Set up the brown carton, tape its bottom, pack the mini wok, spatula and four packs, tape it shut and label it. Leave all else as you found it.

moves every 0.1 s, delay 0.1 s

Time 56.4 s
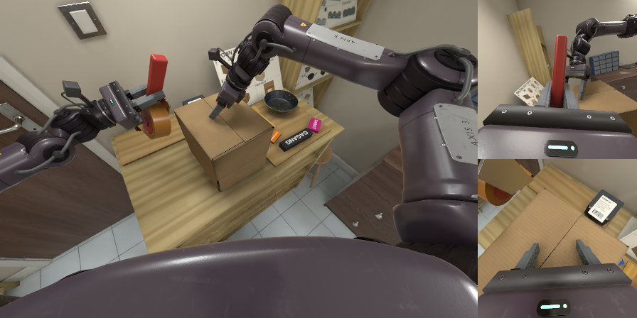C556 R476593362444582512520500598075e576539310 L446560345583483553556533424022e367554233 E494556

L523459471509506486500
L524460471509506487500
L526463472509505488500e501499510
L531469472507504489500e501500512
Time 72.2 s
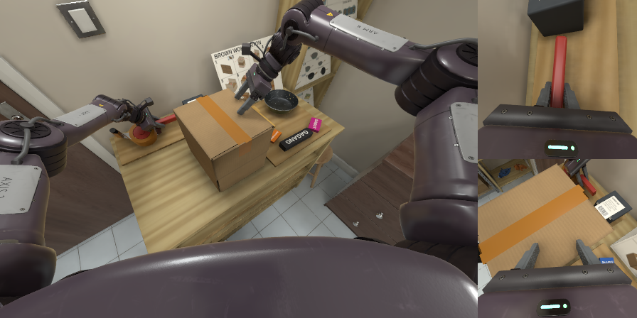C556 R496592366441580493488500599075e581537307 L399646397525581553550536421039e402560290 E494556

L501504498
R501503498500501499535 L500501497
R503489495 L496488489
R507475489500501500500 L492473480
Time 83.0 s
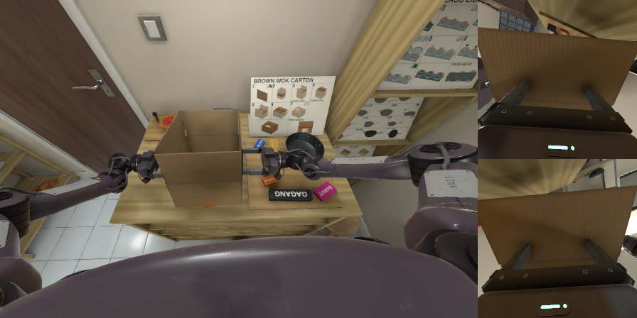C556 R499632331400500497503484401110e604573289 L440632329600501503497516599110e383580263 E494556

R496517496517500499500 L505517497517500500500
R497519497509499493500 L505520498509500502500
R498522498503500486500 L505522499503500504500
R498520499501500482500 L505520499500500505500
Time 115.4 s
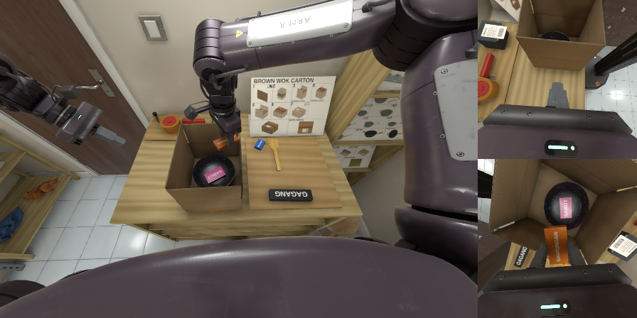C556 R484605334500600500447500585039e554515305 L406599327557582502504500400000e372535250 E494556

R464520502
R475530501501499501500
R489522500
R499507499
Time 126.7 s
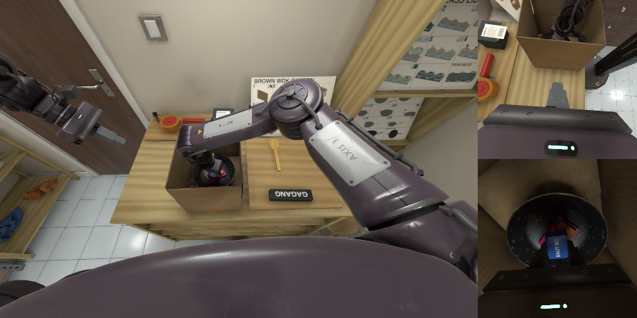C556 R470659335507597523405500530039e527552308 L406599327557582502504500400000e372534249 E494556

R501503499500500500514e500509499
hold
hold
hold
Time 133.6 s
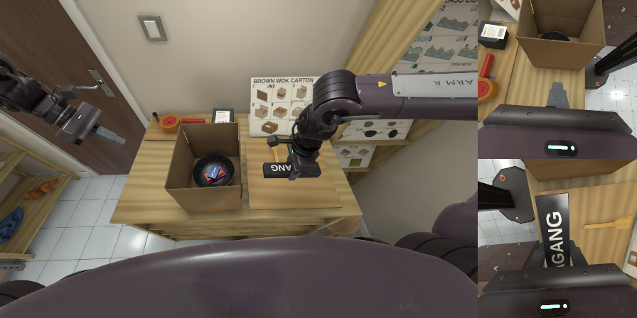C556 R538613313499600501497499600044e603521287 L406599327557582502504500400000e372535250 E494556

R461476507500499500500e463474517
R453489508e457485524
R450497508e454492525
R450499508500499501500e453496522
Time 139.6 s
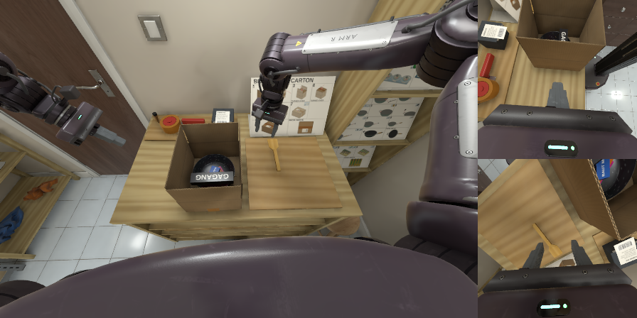C556 R525619356499600500409500541048e573520304 L406599327557582502504500400000e372535250 E494556

R531533516501483500500e509530507
R531534517501483500500e507532507
R530537516501483500500e504531506
R527539513500484500500e499531506
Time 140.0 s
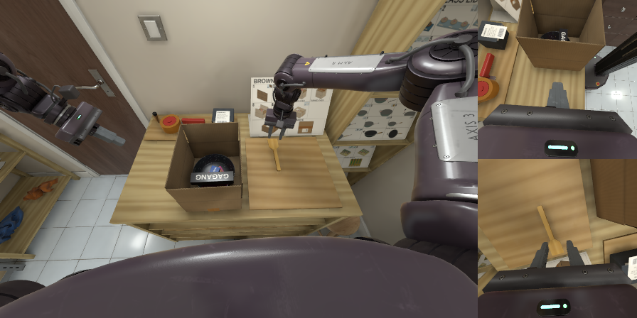C556 R538635364500600500401500516036e578533307 L406599327558582502504500400000e372535250 E494556

R517543508500486500500e495531506
R508543503501489500500e490529506 Le502497504
R503527500501494500500
hold
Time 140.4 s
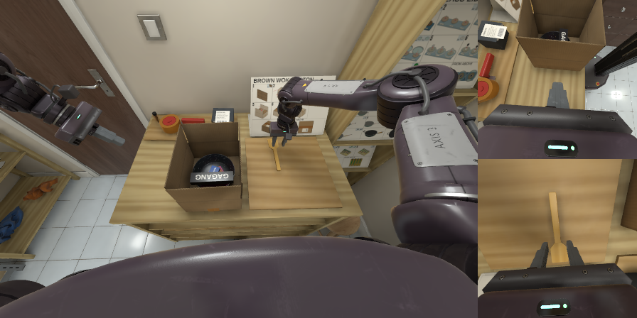C556 R545653367500600500400500496036e577546309 L406599327557582502504500400000e372535249 E494556

hold
hold
hold
hold
R501512500
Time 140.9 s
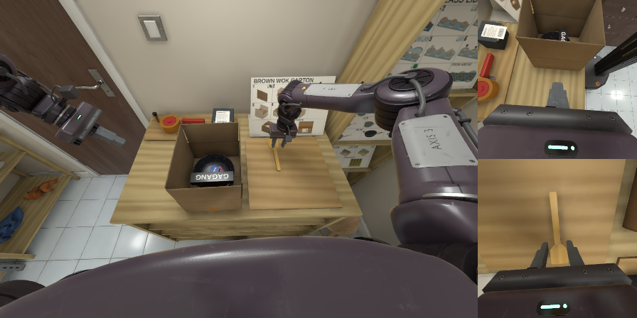C556 R545654368500600500400500496036e577547310 L406599327557582502504500400000e372534249 E494556

R501524499
R501529498e489524504
R501527499e490525502
R501521498e491520502
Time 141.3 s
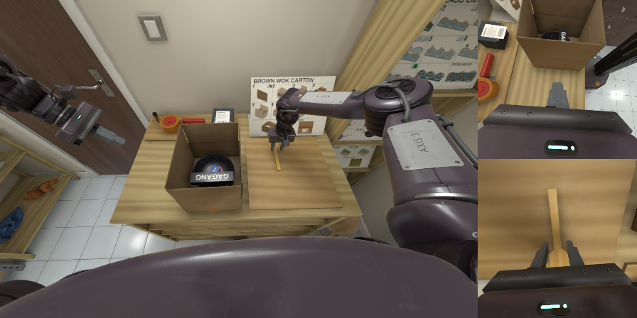C556 R545662368500600500400500496036e575553310 L406599327557582502504500400000e372534249 E494556

R500514498500500500464
R501507498
hold
hold
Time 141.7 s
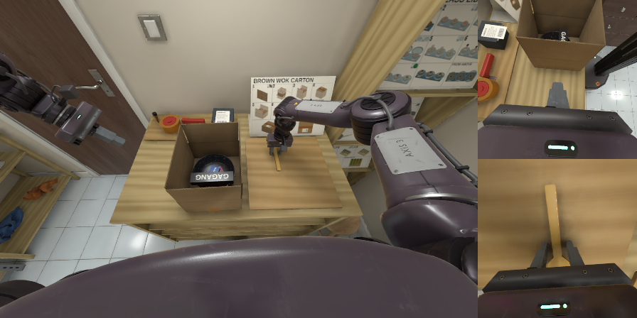C556 R545669368500600500400500496028e573559310 L406599327557582502504500400000e372534249 E494556

hold
hold
R501495499
R500477499500501500500
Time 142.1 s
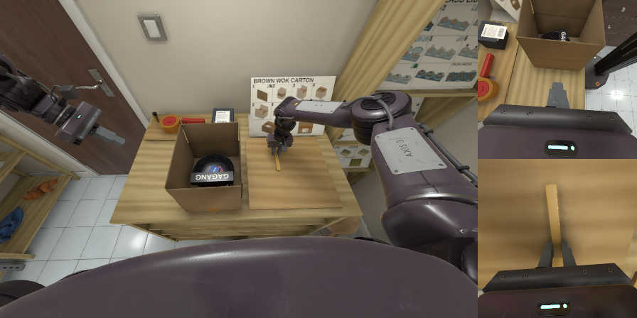C556 R545669368500600500400500496017e573559310 L406599327558582502504500400000e372534249 E494556

R500456498500505500500
R498447497500515500500
R496447496500525500500
R494448496500532500500
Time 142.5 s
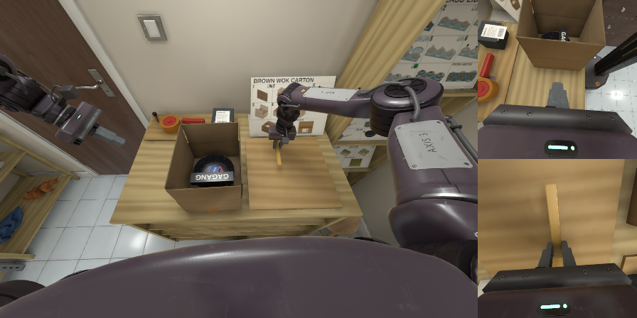C556 R544653367500600500400500507017e578550309 L406599327558582502504500400000e372534249 E494556

R493449496499535500500e502481498
R492449496499535500500e496475499
R492448496499535500500e492467498
R493448495500536500500e491464496
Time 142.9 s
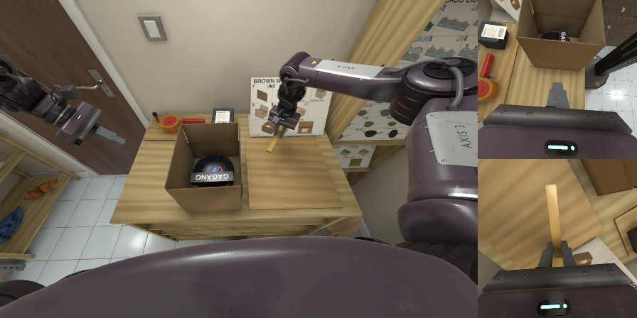C556 R540631366500600501417500556017e581540307 L406599327558582502504500400000e372534249 E494556

R491450495500535500500e488465495
R481459492499530500500e481468496
R469469488499525500500e476473498
R460483484500518500500e474481500
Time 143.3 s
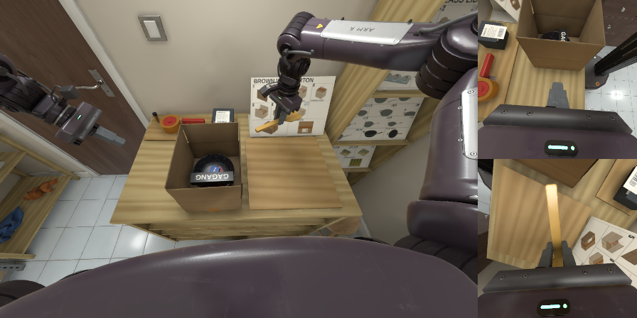C556 R535609364500600500456500590017e577524305 L406599327557582502504500400000e372534250 E494556

R454494483500511500500e472489502
R452499482500507500500e471499506
R452499482500507501500e470501506
R453500481500507501500e467496503
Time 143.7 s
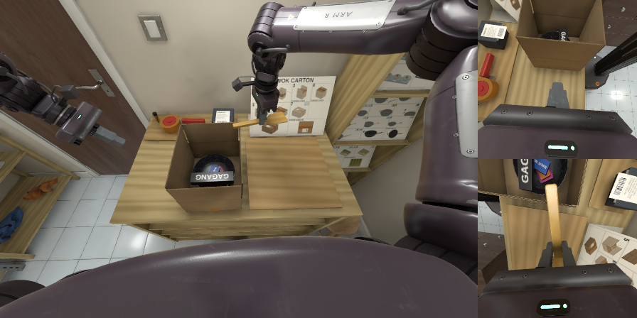C556 R512605356500600500476500597017e564518306 L406599327558582502504500400000e372534250 E494556

R452499481500506501500e464497502
R452499482500506500500e463503502
R453500482500507500500e462506501
R452501482500507501500e459502497
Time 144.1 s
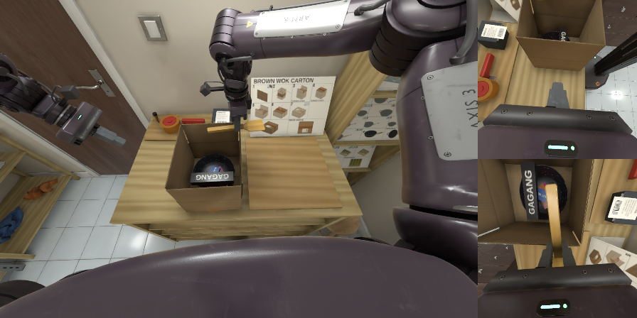C556 R493605350500600500485500599017e552517306 L406599327557582502504500400000e372534250 E494556

R454506483500506501500e459504495
R463520487500504500500
R474531491500503500500
R487522496
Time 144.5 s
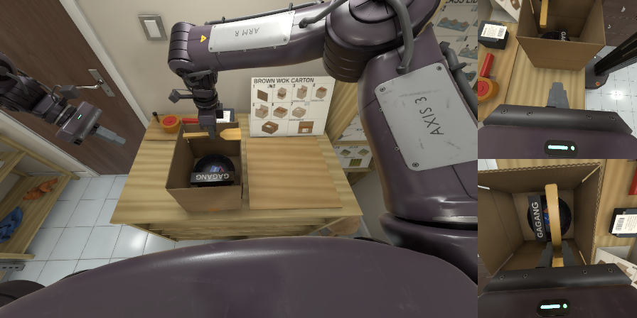C556 R473609343501600500494500600017e536520305 L406599327558582502504500400000e373534250 E494556

R498506499501500501500
hold
hold
R501499498
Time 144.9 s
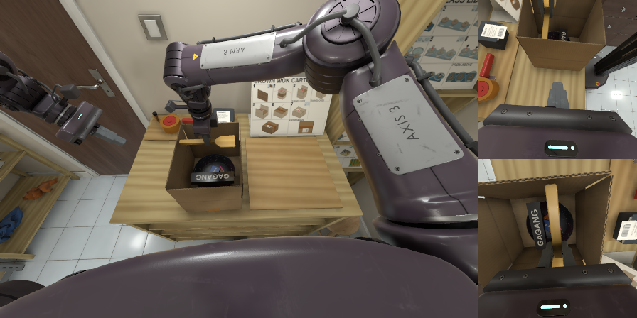C556 R469615342500600500495500600017e533524305 L406599327557582502504500400000e372534249 E494556

hold
R501510499
R502527500
R502538499
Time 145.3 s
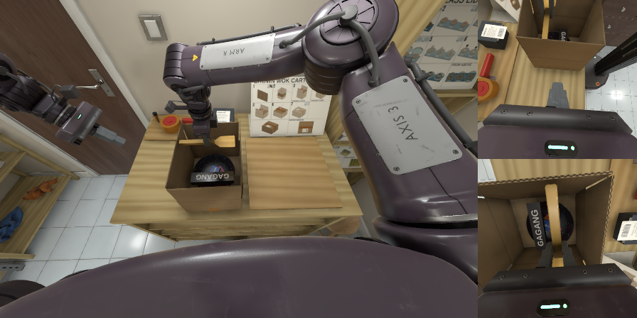C556 R469617342500600500495500600017e533525306 L406599327558582502504500400000e373534250 E494556

R502541499
R501542499
R501541498e488524501
R501540498e491527501
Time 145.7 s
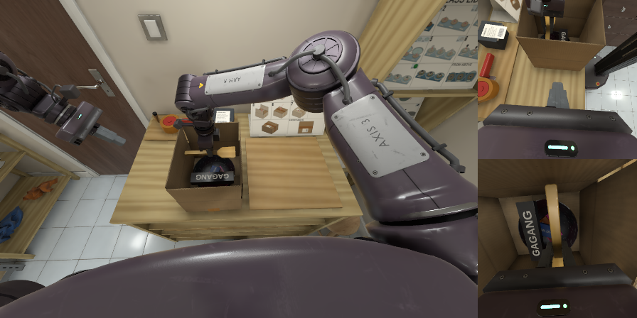C556 R469635342500600500495500600017e530536308 L406599327557582502504500400000e372534249 E494556

R501540499e493537502
R502534499e494536501
R502522499
R502511498
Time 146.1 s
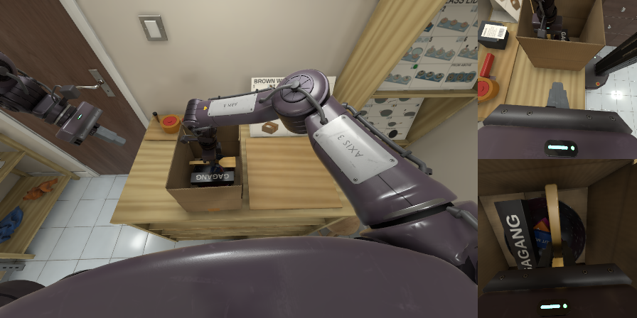C556 R469654342500600500495500600017e528551309 L406599327557582502504500400000e372534249 E494556

R501505498
R501502499500500500513
hold
R502499499
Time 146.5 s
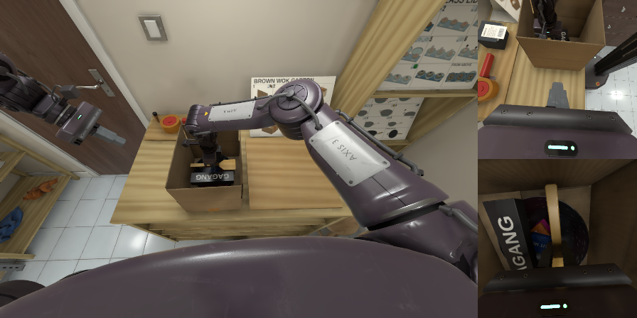C556 R469657342500600500495500600017e527552308 L406599327557582502504500400000e372534250 E494556

hold
hold
hold
R501488498 L505499502500498501500
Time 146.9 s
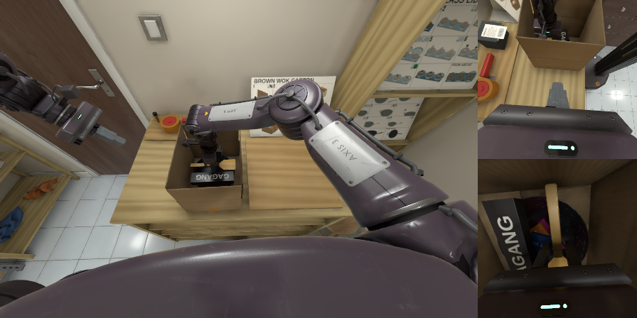C556 R469657342500600500495500600030e527552308 L406599327557582502504500400000e372534250 E494556

R501469498 L511498510500493504500
R502456499 L515498515500489506500
R502452499 L516499516501488506500
R502452499 L515499516501488505500
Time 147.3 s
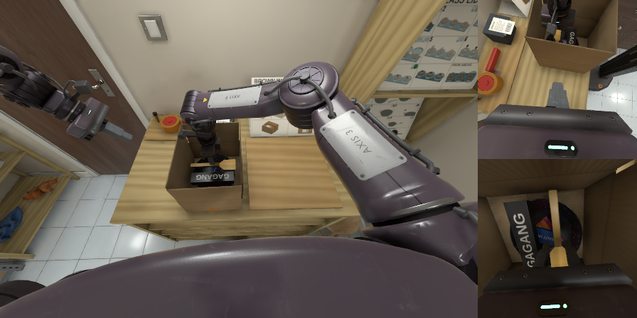C556 R469642342500600500495500600030e530545309 L411599332552585509515501401000e373534250 E494556

R501453498 L515499517501488505500
R501454498500500500540e500474495 L515499517501488506500
R501453498500500500540e498468491 L515499516500488506500
R502453499500500500540e496468489 L515499515500488506500
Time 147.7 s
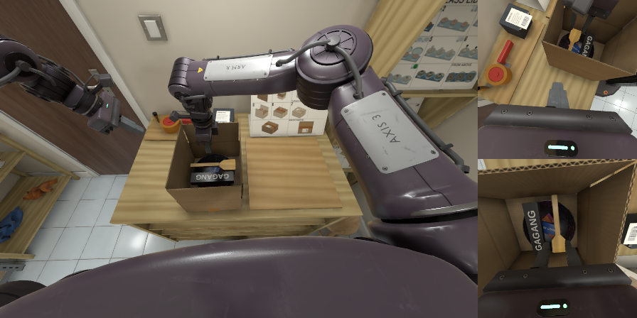C556 R469618342500600501495499600030e533529307 L417599341540590519535504407000e374534254 E494556

R502453499499500500540e494468486 L515499516501488506500
R510460496501496501540e506469489 L516500518501487507500
R524473493504488501540e529476496 L519502520501485508500
R537485491506482502540e546483500 L522504523501484508500
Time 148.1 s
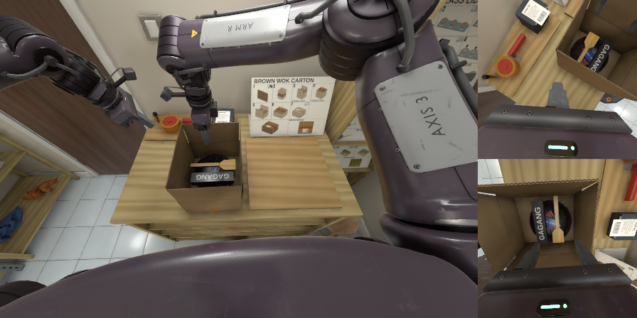C556 R472603341499600502490498599070e536517304 L423600349528593525551508414000e378532260 E494556

R544493490507479503500e555487498 L523505524501483508500
R545499489507477503500e557495497 L521506523500483509500
R544505488508477503500 L519506522500483509500
R542509487508477503500 L518505521501483508500
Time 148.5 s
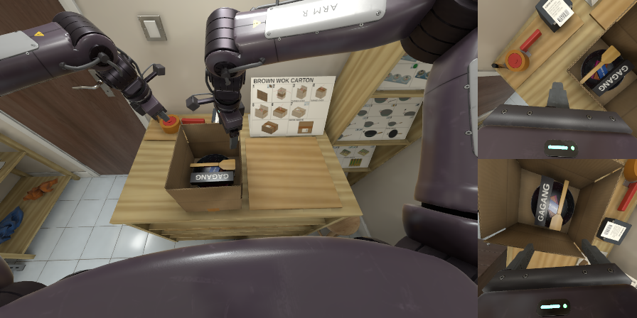C556 R490601337492599512458486590104e559511302 L432602360508595530570516430000e387528273 E494556

R542510487507477503500 L519505521501483508500
R532508490505483502500 L515503515501487506500
R516504495502493501500 L508501506501494503500
hold
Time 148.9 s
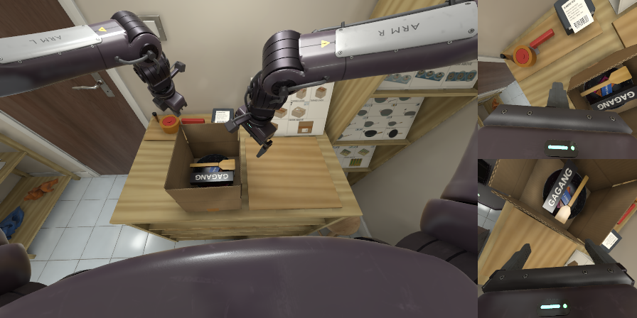C556 R505605333484597518436476573110e582513297 L438604368492595531581525447000e401527286 E494556

L497500498
hold
R500499499500500500500
hold
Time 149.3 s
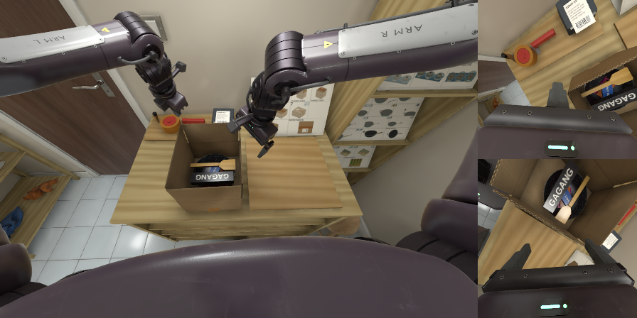C556 R505605333484597518435476572110e584514297 L439605368492595532581525447000e403527286 E494556

hold
hold
hold
hold
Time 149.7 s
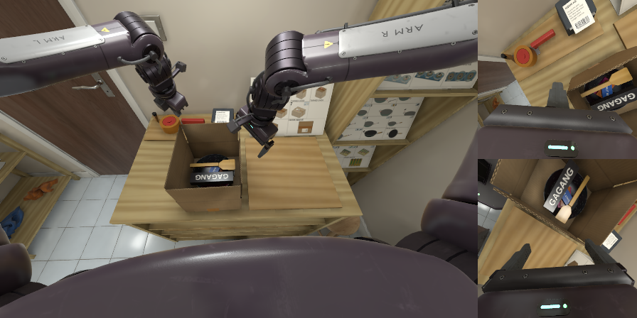C556 R505605333484597518435476572110e583514296 L439605368492594532581525447000e402527286 E494556

B500502498
B498508492
B496517483
R498499497 B494525474
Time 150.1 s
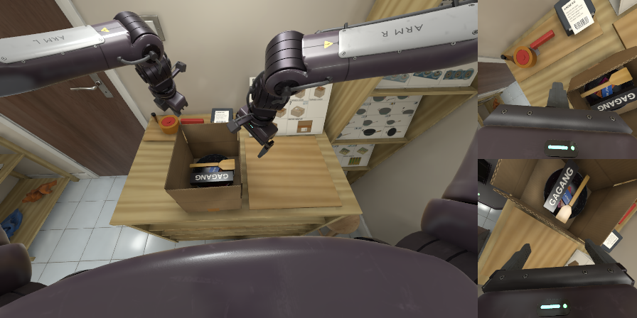C556 R505605333483597518436476573110e582514296 L438605368491595531581525447000e401527285 E494556

B493533466
B492540459
B491547452
B490552447
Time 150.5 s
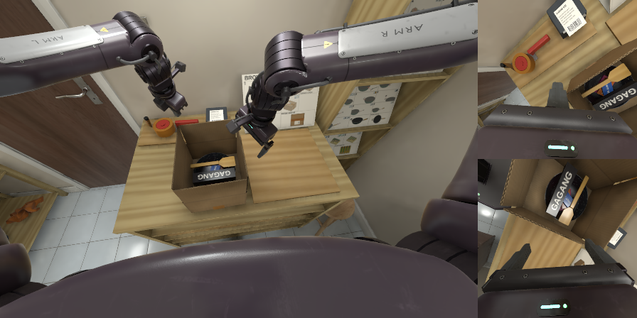C556 R505605333484597518435476572110e584514299 L438604368492594532581525447000e403527285 E494556

L500500499 B490556442
B489559439
B489561437
B489562436
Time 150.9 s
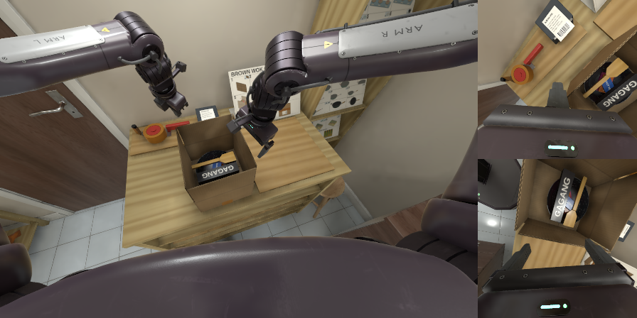C556 R505605333484597518435476572110e584514300 L438604368492595532581525447000e404527285 E494556

B489561437
B489559439
B490556442
B491551447
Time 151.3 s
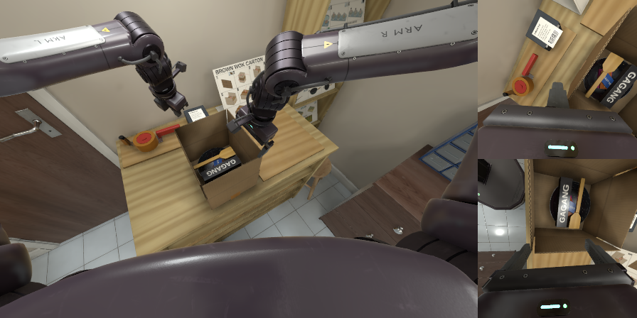C556 R505605333484597518435476572110e585514300 L439605368492595532581525447000e404527286 E494556

B491546453
B492540459
B493533466
B494525473
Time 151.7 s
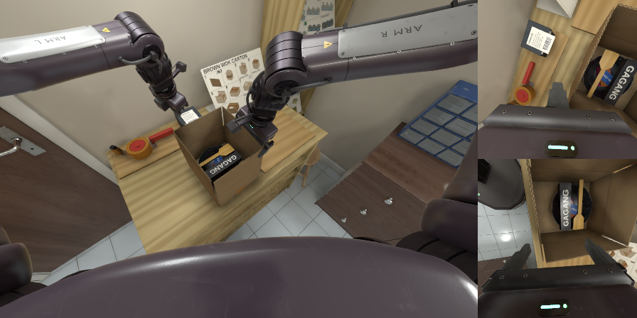C556 R505605333484597518435476572110e584514297 L439605368492595532581525447000e403527287 E494556

B496517482
B498508491
hold
hold
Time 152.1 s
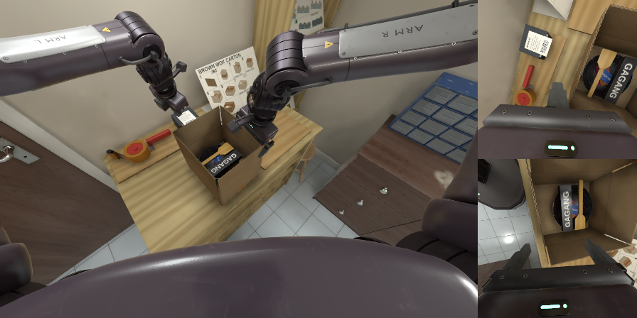C556 R506605333484597518435476572110e585514297 L439605368492594532581525447000e403527287 E494556

hold
hold
hold
R496517499500499500500 L497512497
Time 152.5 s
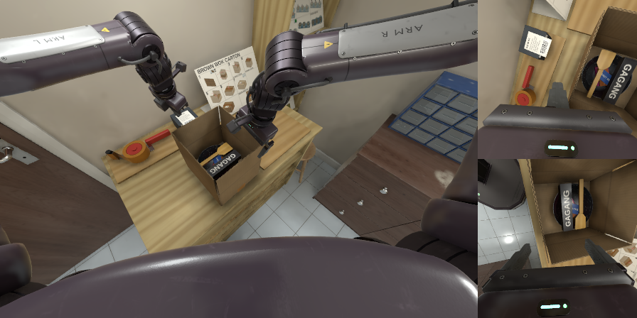C556 R505605333484597518435476572110e583514296 L439604368492594532581525447000e402527286 E494556

R495533501500498500500 L495525497500499500500
R497525502 L494530499
R498507502501499500500 L496527497500499500500
R492497507 L505513488501499500500
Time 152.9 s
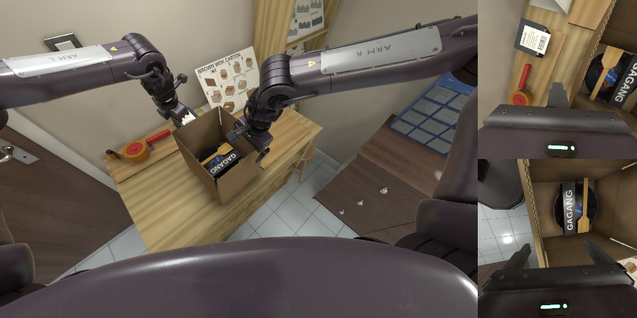C556 R504614333483597517434476571110e581518300 L437615367491595531582525448000e401531286 E494556

R485495514 L515500481
R482498517 L518497478
R481501519e474502509 L518501479e504497502
R481505520 L518506480
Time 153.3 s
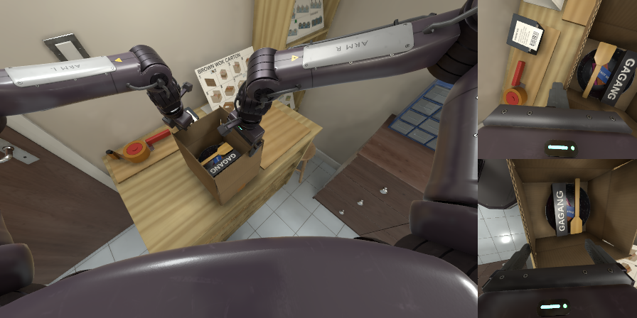C556 R497614341484597518434476571110e575518303 L442617360491594532582525449000e399533286 E494556

R482508520 L519509480
R483512518 L518513481
R483515517 L517516482
R486516513 L515519484
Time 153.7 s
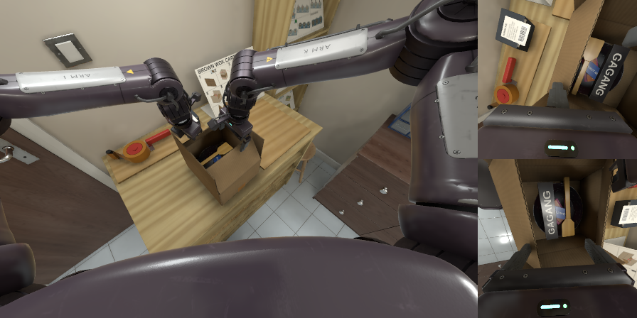C556 R489618349484597517433476571110e564521307 L450621353491594533582526449000e400533287 E494556

R490515510500500500500 L513522486
R491516509498500498500 L510523488
R492520509496501497500 L508523490
R493522508495501495500 L504517494
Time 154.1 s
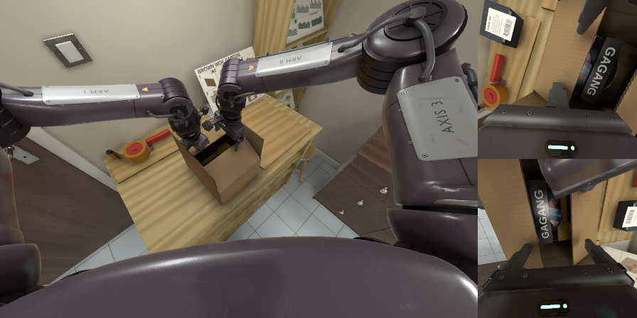C556 R485625354487598514433481571110e555526310 L455630347491594533582526449000e402537289 E494556

R495523506494500494500 L502509497
R497519503495500495500
R498514501496500496500
R499512500497500496500
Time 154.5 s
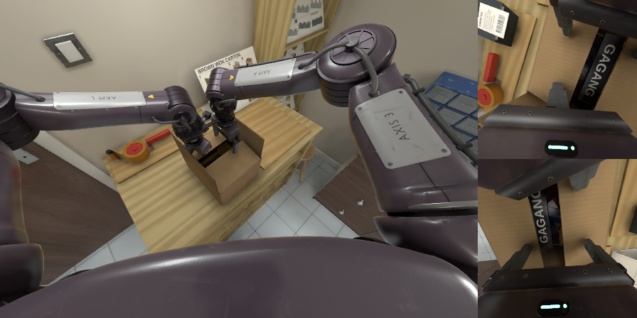C556 R483634356495600505432493573110e543533311 L456633346491594532582525449000e403540290 E494556

R500512500497500497500
R500513500498500498500
R500514499 L500500500
R500510499
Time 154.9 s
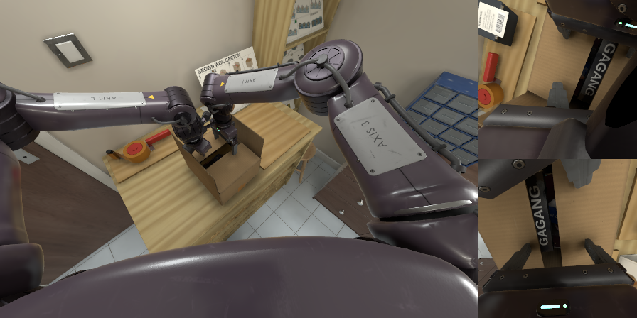C556 R482639357500600501432500573110e535538311 L456633346491594532582525449000e403540291 E494556

hold
R501503499500500500500
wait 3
L500499500
L500499501
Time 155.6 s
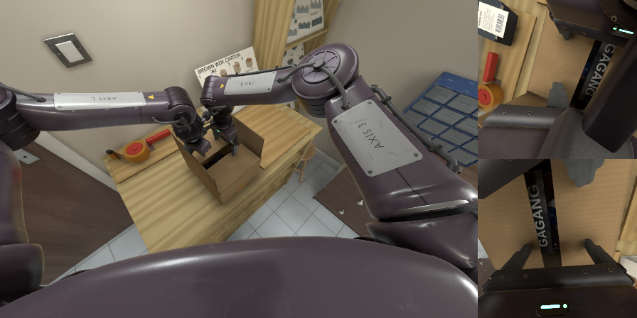C556 R482640357500600500432500573110e535539311 L456634346491594532582525449000e403540290 E494556

hold
hold
hold
L500478498e501486498
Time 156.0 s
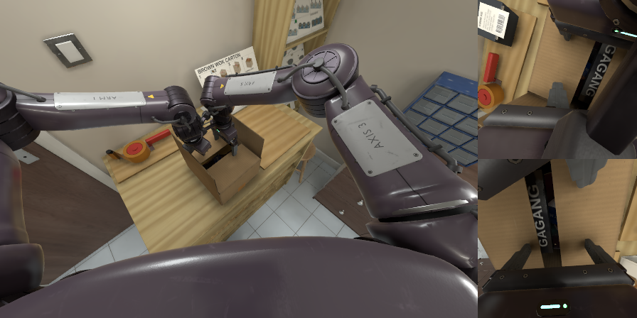C556 R482640357500600500432500573110e535539311 L456633347491594532582525449000e403540290 E494556

L499456498
L498448497
L498450495499501500500e500467489
L498457484498505501500e500457483
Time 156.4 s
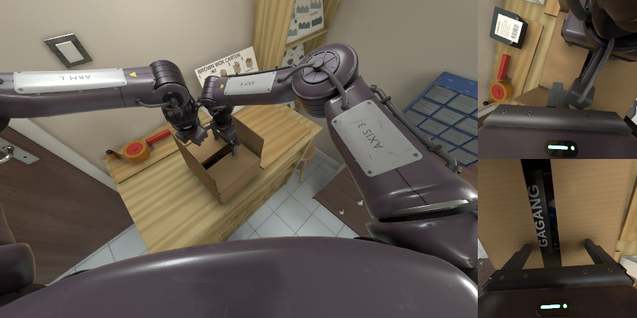C556 R482640357500600500432500573110e534539311 L455616346492594532582525448000e401532287 E494556

L498466471497510502500e494461477
L496480458496515502500e487474474
L496494451495518502500e482488476
L498504450495518502500e482498482
